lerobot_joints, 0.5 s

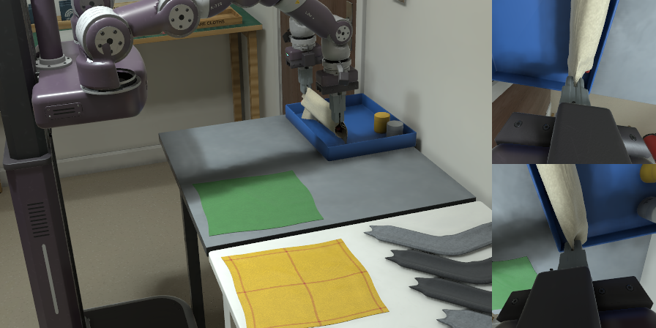R joints -7 80 -17 64 0 51 -83, 617 -118 104, 4 0 -100, 100 0 4, 3. L joints -8 74 -7 62 -1 48 -81, 612 113 103, 4 0 -100, -100 0 -4, 4. Torso joints 772. Base. Camera 7 -1646 766, 21 88 -43, 97 -25 -5
{"right_j1.pos": -7.3, "right_j2.pos": 80.1, "right_j3.pos": -17.4, "right_j4.pos": 64.3, "right_j5.pos": -0.1, "right_j6.pos": 50.7, "right_j7.pos": -83.0, "right_grip.pos": 3, "left_j1.pos": -8.0, "left_j2.pos": 73.8, "left_j3.pos": -7.2, "left_j4.pos": 62.3, "left_j5.pos": -0.5, "left_j6.pos": 48.4, "left_j7.pos": -81.4, "left_grip.pos": 4, "t1.pos": 772.4, "forward.pos": 0.0, "left.pos": 0.0, "turn_left.pos": 0.0}

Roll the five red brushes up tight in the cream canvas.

{"right_j1.pos": -7.5, "right_j2.pos": 73.4, "right_j3.pos": -16.5, "right_j4.pos": 73.0, "right_j5.pos": -0.2, "right_j6.pos": 48.6, "right_j7.pos": -82.9, "right_grip.pos": 0, "left_j1.pos": -8.1, "left_j2.pos": 66.9, "left_j3.pos": -5.7, "left_j4.pos": 70.2, "left_j5.pos": -0.1, "left_j6.pos": 46.6, "left_j7.pos": -81.6, "left_grip.pos": 0, "t1.pos": 772.4, "forward.pos": 0.1, "left.pos": -0.1, "turn_left.pos": 0.0}
